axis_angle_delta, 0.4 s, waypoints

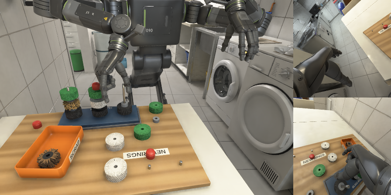R 534 -244 159, 27 20 -94, 57 -82 -1, 49, tips 15 3 124, 15 90 125, 7 44 73, -10 40 64, -22 40 59. L 482 184 259, 0 0 -100, -100 0 0, 96, tips 15 12 123, 21 -106 124, 4 -106 125, -13 -107 122, -28 -104 102. Base. Camera 1025 -252 421, -85 18 -49, 20 98 1

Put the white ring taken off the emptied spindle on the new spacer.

right position: 7.7 -2.3 -6.9; rotation: -0.62 -0.78 -0.09 0.4; gripper: 4.9; index: 0.0 0.0 0.0; middle: 0.0 -0.1 0.0; ring: 0.0 0.0 0.2; little: 0.1 -0.1 0.1
left position: 0.0 0.0 0.0
